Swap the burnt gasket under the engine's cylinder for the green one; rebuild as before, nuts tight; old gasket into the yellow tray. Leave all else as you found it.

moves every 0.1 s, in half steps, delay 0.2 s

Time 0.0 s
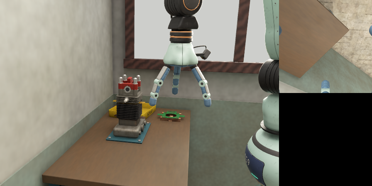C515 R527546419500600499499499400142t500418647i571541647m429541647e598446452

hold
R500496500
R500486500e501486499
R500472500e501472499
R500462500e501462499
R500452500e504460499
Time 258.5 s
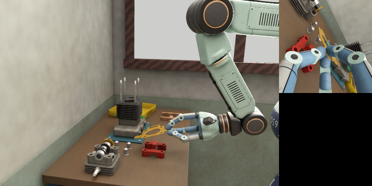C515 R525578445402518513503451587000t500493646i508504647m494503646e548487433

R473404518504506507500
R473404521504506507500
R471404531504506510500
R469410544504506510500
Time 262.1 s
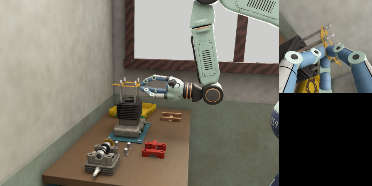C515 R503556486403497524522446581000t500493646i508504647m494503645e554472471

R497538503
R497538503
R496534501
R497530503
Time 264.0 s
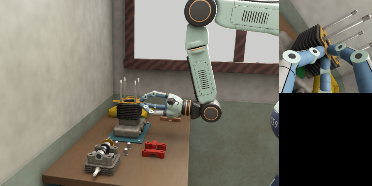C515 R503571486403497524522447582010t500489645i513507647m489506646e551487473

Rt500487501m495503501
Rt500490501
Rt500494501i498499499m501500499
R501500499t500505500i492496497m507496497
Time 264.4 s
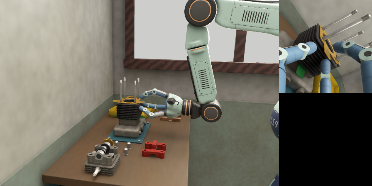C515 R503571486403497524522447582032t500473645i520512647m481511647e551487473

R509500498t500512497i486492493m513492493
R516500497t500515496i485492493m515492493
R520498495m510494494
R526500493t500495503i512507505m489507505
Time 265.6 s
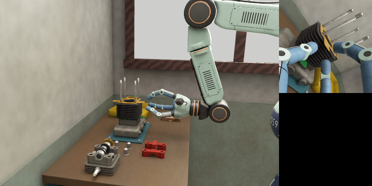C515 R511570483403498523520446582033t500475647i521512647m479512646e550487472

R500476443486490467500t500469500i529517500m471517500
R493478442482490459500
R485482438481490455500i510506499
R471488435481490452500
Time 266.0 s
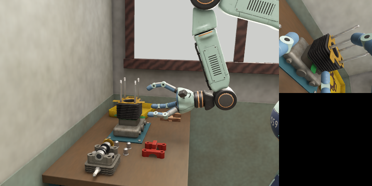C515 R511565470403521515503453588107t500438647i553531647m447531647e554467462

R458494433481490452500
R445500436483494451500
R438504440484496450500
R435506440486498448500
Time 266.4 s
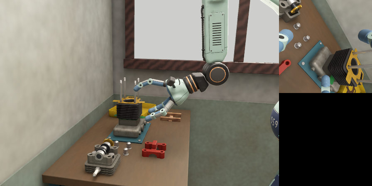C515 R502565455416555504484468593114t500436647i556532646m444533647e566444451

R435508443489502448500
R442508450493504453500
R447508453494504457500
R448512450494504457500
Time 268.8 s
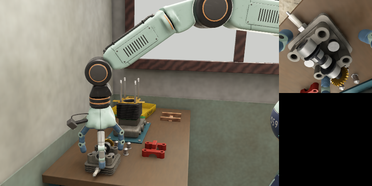C515 R472595425500600500484500599114t500435647i556533646m444533647e547490435

R500516500
hold
hold
Rt500507500i496497500m504497500
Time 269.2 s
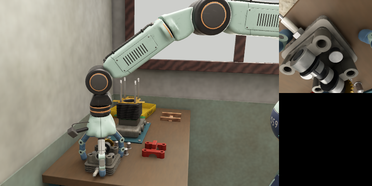C515 R472598425500600500484500599114t500435647i556533646m444533647e547493435

Ri495497500
Rm504497500
Rt500497500i495497500m505497500
Ri495497500
Ri495497500m505498500
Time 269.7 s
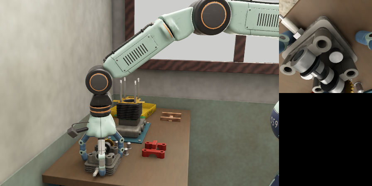C515 R472598425500600500484500599104t500440647i551529646m448530647e547493435

Ri495497500m505497500
Ri495497500m505497500
Ri495497500m501500500
Ri495497500m499501500
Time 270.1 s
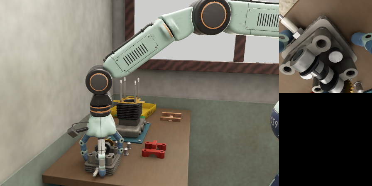C515 R472598425500600500484500599098t500437647i545526646m453527646e547493435

Ri495498500m499501500
Ri496498500
Ri496498500
Rt500507500i498499500m503499500
Rt500515500i489494499m512493500
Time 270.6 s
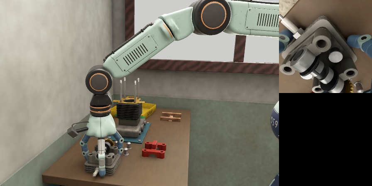C515 R471598425500600500484500599095t500437647i540523646m452528646e547493435

Rt500522499i479488495m523487497
Rt500527497i470483490m531483493
R500498500i471482490
R500494500
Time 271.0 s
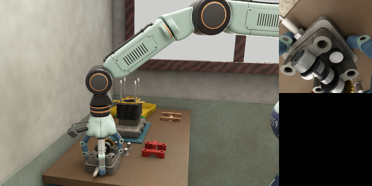C515 R472598425500600500484500599086t500443647i539523646m455525647e547493435

R499488501i471482490
R499482501
R500478500
R501470499
R501464499
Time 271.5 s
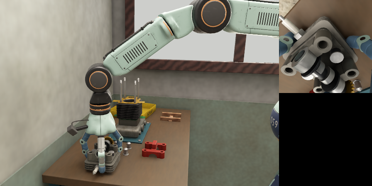C515 R471596426500600500484500599086t500443647i539523646m455526647e547491435

R500462500
R501476501m529486493
hold
R500496500
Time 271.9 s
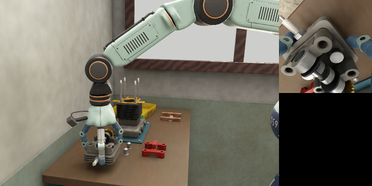C515 R471589425500600500484500599086t500444647i539523646m455526647e548485435

hold
R500494500
R504484507
R505470514
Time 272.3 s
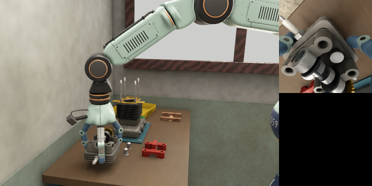C515 R471589425500600500484500599086t500444647i539523646m456526647e548486435

R506458522
R508450527
R508440533
R509432537
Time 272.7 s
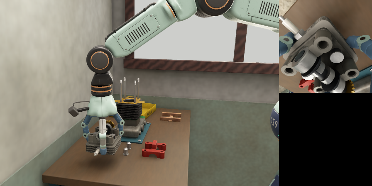C515 R473581430500600500484500599086t500444647i539523646m456526647e549478438

R510424542500502500500
R513420545
R512418546m530487493
R513416547
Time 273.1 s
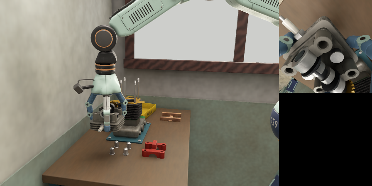C515 R475566439499600500485500599086t500444647i539523646m456526647e553465443

R514420549
R514422555i471483490
R516428563
R519436569
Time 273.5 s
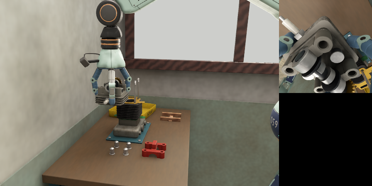C515 R478549450499600500485500599086t500444647i539523646m456527647e559454448

R520450576
R521464583
R521478586
R521492580
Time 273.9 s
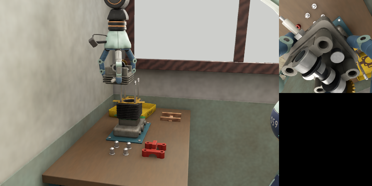C515 R482538467499600500485500599086t500444647i539523646m456527647e564447456

R520496573
R518498565
R515500553
R512502546
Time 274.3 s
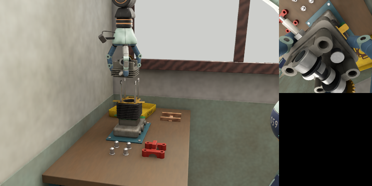C515 R486537483499600500485500599086t500444647i539523646m456527647e566446463

R509502535500502500500
R507504523
R505502514
hold
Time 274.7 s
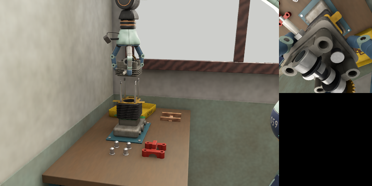C515 R488539492499600500486500599086t500444647i539523646m456527647e567446467

hold
hold
R500502497
R500510497
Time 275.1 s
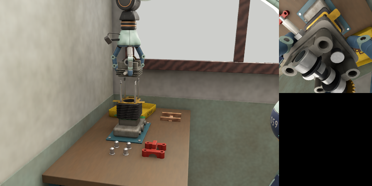C515 R488539492499600500486500599086t500444647i539523646m456527647e567446467

R500512497
R501510499
R501508499
R500508500
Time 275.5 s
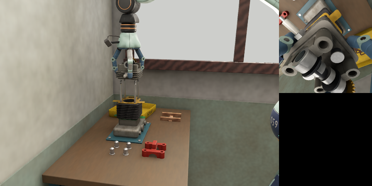C515 R488542492499600500486500599086t500444647i539523646m456527647e566447467

R500508500
R500508500t501522498i470484491m528487494
R500510497
R501508499500502500500
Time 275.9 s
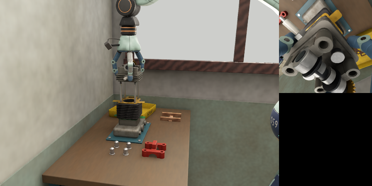C515 R488545492499600500486500599086t500445647i539524646m456527647e565448467

R500510500
R500512500
R500516497t501521498i469483490
R500520497
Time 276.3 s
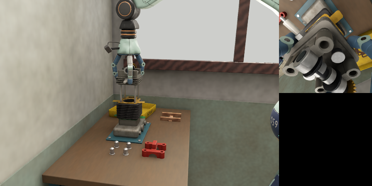C515 R488548492499600500487500599086t500445647i540524647m456528647e565450468

R500526500
R500532500
R500540497
R500544497
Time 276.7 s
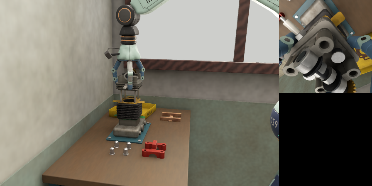C515 R488554492499600500487500599086t500445647i539524647m456528647e563452468

R500534500
R500522500
R499514499500500500500
R500510497
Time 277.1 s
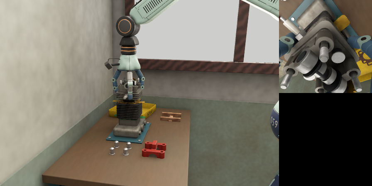C515 R488563492500600500487500599086t500445647i539525647m456528647e561456469

hold
R500498500
hold
Rt501521498i470484490m527486494
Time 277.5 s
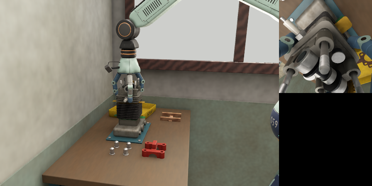C515 R488564492500600500486500599084t500447647i539524647m457527647e560457469

Rt501518498i468482488
R500500497t501510499i481490496m515492498
Rt500501500i498499500m502499500
Rt500498500i502501500m499501500
R500500500t500497500i503501500m498501500
Rt500492500i512506500m492503500
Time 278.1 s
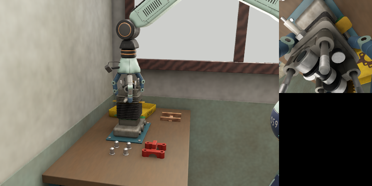C515 R488564492500600500486500599087t500445647i540526647m456529646e560458469

Rt500493500i513506500m489504500
Rm492503500
Rm496501500
Rm500499500
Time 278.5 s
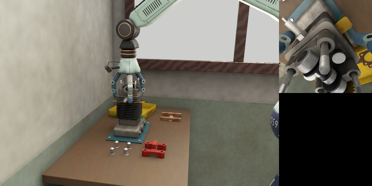C515 R488564492500600500486500599107t500438647i552531647m447532647e560458469

Ri501500500m500499500
R500496500
R500490500
R500484500
R500476500
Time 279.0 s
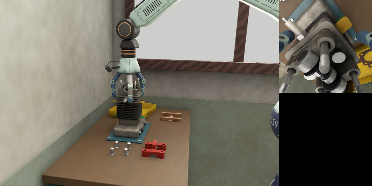C515 R488563492500600500487500599109t500438647i554531647m446531647e560457469

R500466500
R500456500
R500462500
R500480500
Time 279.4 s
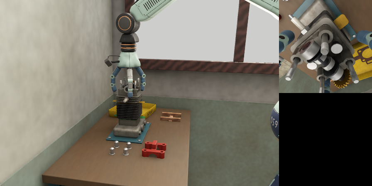C515 R488556492499600500486500599109t500438647i554531647m446531647e562453468

hold
hold
hold
R500474500t500511500i492495500m509494500
R500448500t500512500i491494500m510494500
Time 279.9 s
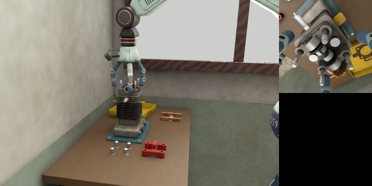C515 R488554492500600500486500599109t500438647i554531647m446531647e563452468

R503432495i491494500m510494500
R508432485t500505500i490494500m510494500
R518452463t500503500i490494500m511494500
R527478441499502499500t500503500i490494500m510494500
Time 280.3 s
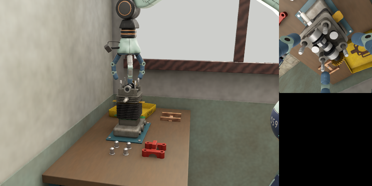C515 R489542491499600500486500599087t500449647i545526647m456526647e567446466

R534490430499508499500t500508500i489494500m510494500
R537496427501510499500t500512500i489494500m510494500
R535500425500510500500t500512500i489494500m511494500
R535502425500510500500t500512500i489494500m511494500
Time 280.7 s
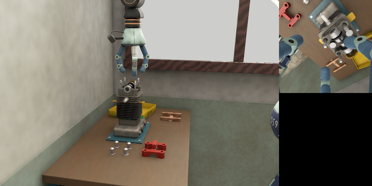C515 R495537478500600500490500600065t500455647i533519647m467519647e573437459

R535508428499512499500t500513500i495497500m505498500
R535516431499512499500t500512500i495497500m505497500
R531528435500510500500t500504499i494496498m505497498
R527540441500510500500t500509496i485491494m515491494
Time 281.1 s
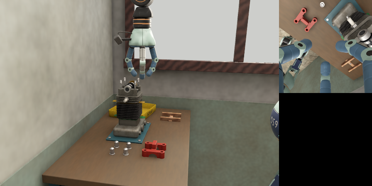C515 R503538462500600500499500600039t500471647i523513647m477513647e578431452

R524554449500510500500t500504498i495497498m504498498
R519564461500510500500t500510497i491495496m508495496
R514574474499510499500t500498502i507504503m493504503
R509578484497510500500
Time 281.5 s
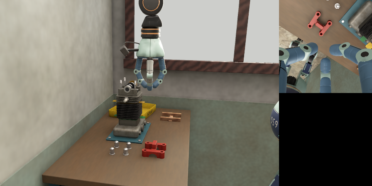C515 R509549449500600501506499600018t500479644i513507644m487508643e576433447

R503580492499510501500
R503580497500510500500
R501578499500508500500
R500574500
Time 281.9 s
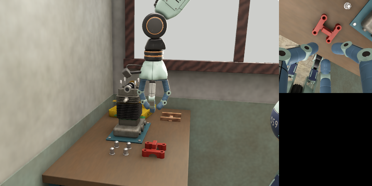C515 R510566446500600500514500599028t500477646i519511646m481511646e568441446

R500562500500502503500
R500546500
R500524500500500500500
hold
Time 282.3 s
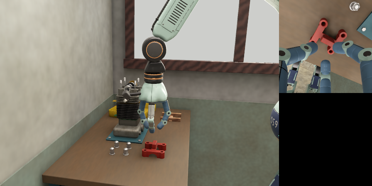C515 R510581446500600500518500598030t500477646i519511646m480511646e562449446

R500500500
hold
R500502500
R503514500
R504528499500502500500
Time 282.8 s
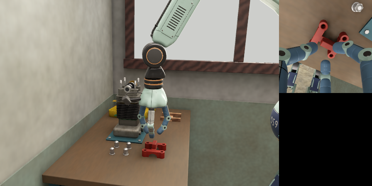C515 R510583446500600500518500598030t500477646i519511646m480511646e561450446

R504538499
R504540499
R504534499
R501524499
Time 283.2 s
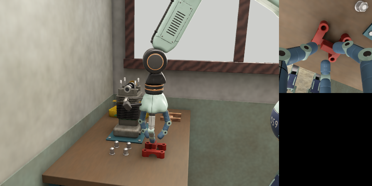C515 R511590446500600500518500598030t500477646i519511646m480511646e558455446

R500512500
R500504500
hold
hold
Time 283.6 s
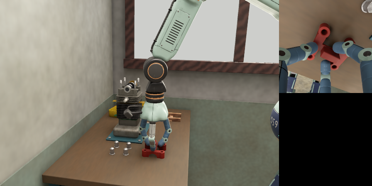C515 R512594446500600500518500598030t500477646i519511646m480511646e557457446

Rt500505500i496498500m503498500
hold
Ri496498500m503498500
Rt500505500i496498500m504498500
Ri496498500
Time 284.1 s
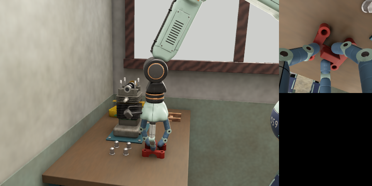C515 R512594446500600500518500598022t500482646i516509647m483510646e557457446

Rt500505500i496497500m504498500
Rt500505500i496497500m504498500
Rt500505500i499500500m501499500
Rt500501499i497498498m502499499
